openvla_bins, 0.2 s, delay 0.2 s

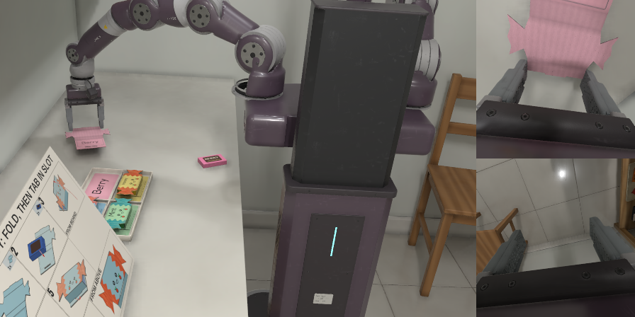R 431 -121 1665, -6 88 47, -100 -9 3, 94. L -460 -103 1570, -7 89 46, -94 10 -34, 79. Base. Camera 712, 7 -89 -46

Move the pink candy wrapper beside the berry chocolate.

128 128 128 128 128 128 255 163 122 143 128 125 125 186 128 128 128
